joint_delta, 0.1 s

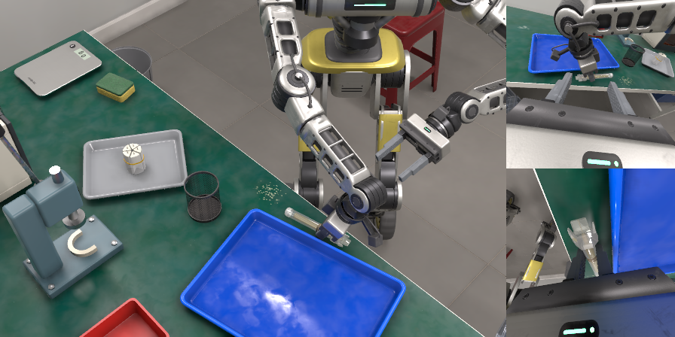R joints 78 -4 -102 32 -95 97 -19, 522 -105 765, -23 -36 -91, 84 -55 0, 20. L joints 45 54 -66 124 -140 24 23, 443 40 905, 54 -77 -34, -82 -57 0, 66. Torso joints 348. Camera 1368 -216 1936, -66 -4 -75, -3 100 -3

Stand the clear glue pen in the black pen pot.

R509516504530503502513496 L500500500500500500500500
